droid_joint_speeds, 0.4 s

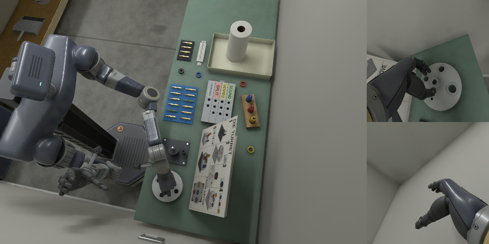R joints 8 29 12 141 1 -12 6, 350 -305 557, 82 -26 50, -52 -1 85, 96, tips 15 -12 123, 21 106 124, 4 106 125, -13 107 122, -28 104 102. L joints -17 68 -60 56 56 -63 -2, 503 -231 66, 0 0 -100, -43 90 0, 45, tips 15 -17 125, 24 -77 126, 7 -77 125, -10 -40 66, -21 -39 60. Torso joints 574. Base. Camera 680 -303 1271, -12 32 -94, 98 20 -6

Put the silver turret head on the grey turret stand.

[0.00, 0.02, 0.00, 0.00, 0.00, -0.01, 0.00, 0.00, 0.000, 0.000, 0.000, 0.000, 0.000, 0.000, 0.000, 0.000, 0.000, 0.000, 0.000, 0.000, 0.000, 0.000, 0.000, 0.01, -0.08, -0.10, -0.07, 0.01, 0.17, -0.03, 0.70, 0.002, -0.030, -0.005, -0.001, 0.018, -0.003, -0.001, 0.015, -0.003, 0.000, 0.000, -0.003, -0.001, 0.000, -0.004, -0.002, 0.000, 0.000, 0.000]
